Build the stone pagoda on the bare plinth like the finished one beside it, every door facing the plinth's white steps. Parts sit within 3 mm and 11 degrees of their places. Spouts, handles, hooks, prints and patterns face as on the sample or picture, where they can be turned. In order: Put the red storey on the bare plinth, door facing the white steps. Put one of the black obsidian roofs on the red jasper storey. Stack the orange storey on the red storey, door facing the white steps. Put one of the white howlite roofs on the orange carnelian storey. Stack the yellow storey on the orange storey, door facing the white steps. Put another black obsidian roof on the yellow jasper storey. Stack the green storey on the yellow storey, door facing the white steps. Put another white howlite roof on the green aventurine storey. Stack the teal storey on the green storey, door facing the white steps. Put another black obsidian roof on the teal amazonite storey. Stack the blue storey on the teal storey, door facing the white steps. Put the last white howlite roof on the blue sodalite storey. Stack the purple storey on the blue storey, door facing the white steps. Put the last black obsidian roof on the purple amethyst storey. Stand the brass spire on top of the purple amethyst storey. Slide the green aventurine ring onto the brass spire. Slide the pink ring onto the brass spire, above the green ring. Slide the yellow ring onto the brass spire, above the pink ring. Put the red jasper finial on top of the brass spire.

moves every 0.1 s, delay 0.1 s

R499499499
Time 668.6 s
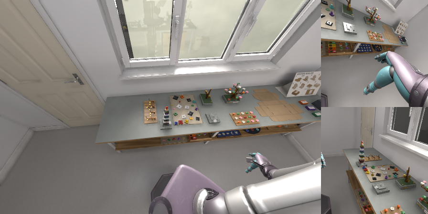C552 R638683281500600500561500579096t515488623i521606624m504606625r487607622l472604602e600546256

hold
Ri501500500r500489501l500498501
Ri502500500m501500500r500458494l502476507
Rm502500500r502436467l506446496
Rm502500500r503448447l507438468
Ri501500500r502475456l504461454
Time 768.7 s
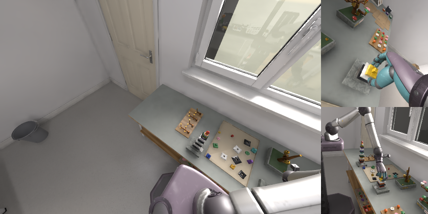C552 R677697241499600499576501435043t515518624i524576625m507576625r490540566l478539559e617564250

R493467507500504500500
R487478519500508500500
R479490533500512500500
R471503549500517500500
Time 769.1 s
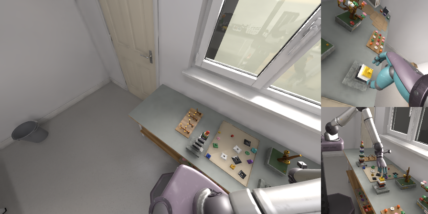C552 R676688243499600499573500432059t515510624i524584625m507585625r490540566l478539559e614558249

R464513560500521500500
R459522567500524500500
R457527569500526500500
R458530567500526500500
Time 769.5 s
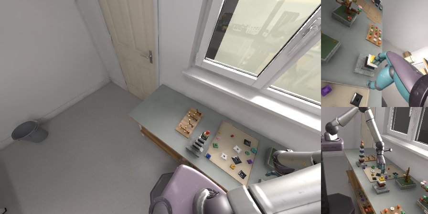C552 R666691260499600500558500418061t515509624i524585625m507585625r490540566l478539559e613561259

R461532563500524500500e501539544
R465534556500521500500
R471535547500516500500
R478534536500510500500
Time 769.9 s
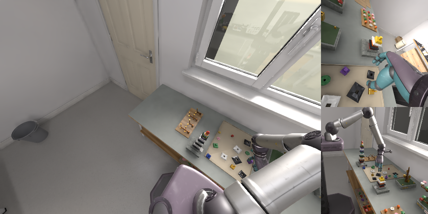C552 R654701281500600500533500406061t515509624i524585625m507585625r490540566l478539559e614573272

R484532525
R490527515
R494520508
R498513503
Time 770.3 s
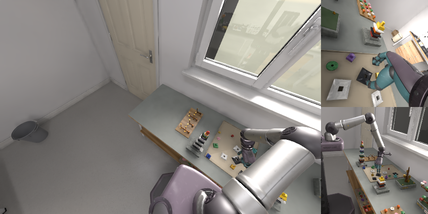C552 R648712292500600499524499403061t515509624i524585625m507585625r490540566l478539559e614585281

hold
hold
hold
hold
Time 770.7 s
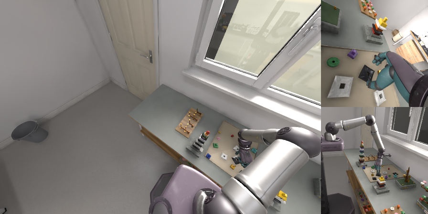C552 R648715292500600500525500403061t515509624i524585625m507585625r490540566l478539559e614587281

hold
hold
R500499498
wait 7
R500505500
R499512500
R499521500
